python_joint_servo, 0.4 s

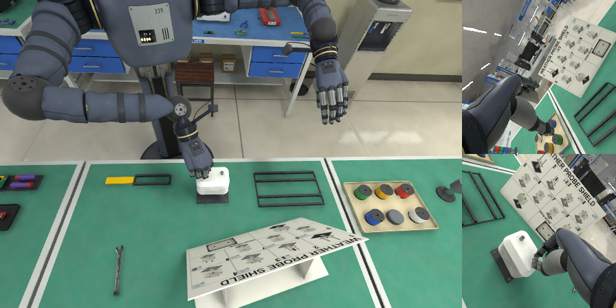R joints 82 22 -102 101 42 -70 85, 551 -7 155, 0 0 -100, 99 12 0, 0, tips 13 35 125, 16 54 126, 6 45 70, -10 42 62, -21 40 56. L joints 108 74 -106 105 77 -34 0, 611 348 346, 42 10 -90, -77 56 -30, 92, tips 15 6 124, 21 -101 125, 4 -100 126, -12 -101 122, -27 -97 106. Torso joints 767. Camera 900 -137 763, -50 32 -80, 45 89 8
right.servo_j([1.436, 0.383, -1.774, 1.761, 0.730, -1.224, 1.483])
right.gripper.move(0.000)
right.move_thumb(0.013, 0.035, 0.125)
right.move_index(0.016, 0.054, 0.126)
right.move_middle(0.006, 0.045, 0.070)
right.move_ring(-0.010, 0.042, 0.062)
right.move_little(-0.021, 0.040, 0.056)
left.servo_j([1.882, 1.291, -1.853, 1.827, 1.340, -0.599, 0.003])
left.gripper.move(0.092)
left.move_thumb(0.015, 0.006, 0.124)
left.move_index(0.021, -0.101, 0.125)
left.move_middle(0.004, -0.100, 0.126)
left.move_ring(-0.012, -0.101, 0.122)
left.move_little(-0.027, -0.097, 0.106)
torso.move(0.767)

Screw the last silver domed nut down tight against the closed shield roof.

right.servo_j([1.435, 0.384, -1.775, 1.765, 0.731, -1.226, 1.484])
right.gripper.move(0.006)
right.move_thumb(0.012, 0.032, 0.125)
right.move_index(0.019, 0.060, 0.126)
right.move_middle(0.006, 0.045, 0.069)
right.move_ring(-0.010, 0.041, 0.062)
right.move_little(-0.022, 0.040, 0.056)
left.gripper.move(0.091)
left.move_ring(-0.012, -0.100, 0.121)
left.move_little(-0.028, -0.100, 0.105)
